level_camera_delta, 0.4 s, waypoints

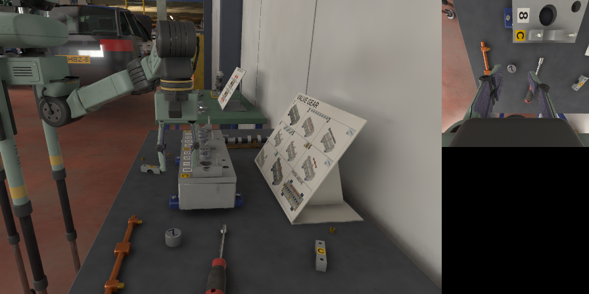R -88 236 591, -1 100 0, 100 1 9, 50. Base. Camera 418, 1 33 94, 100 -2 0

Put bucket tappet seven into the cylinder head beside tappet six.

R491593457500499499503 B500500500
